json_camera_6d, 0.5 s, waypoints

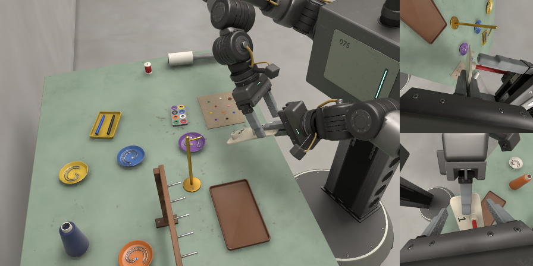R 172 -27 941, 46 83 32, -50 53 -68, 90. L 178 -10 953, -60 7 80, -48 -83 -29, 4. Base. Camera 1713, -5 -70 -71
{"right": {"position": [0.172, -0.027, 0.941], "rotation": [0.737, -0.156, -0.657, -0.497, 0.535, -0.684], "gripper": 0.090}, "left": {"position": [0.178, -0.010, 0.953], "rotation": [-0.640, 0.561, -0.526, -0.485, -0.825, -0.290], "gripper": 0.004}, "base": [0.000, 0.000, 0.000]}

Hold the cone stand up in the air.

{"right": {"position": [0.149, -0.067, 0.927], "rotation": [0.740, -0.157, -0.654, -0.492, 0.536, -0.686], "gripper": 0.090}, "left": {"position": [0.202, 0.029, 0.969], "rotation": [-0.632, 0.563, -0.532, -0.491, -0.822, -0.288], "gripper": 0.000}, "base": [0.000, 0.000, 0.000]}
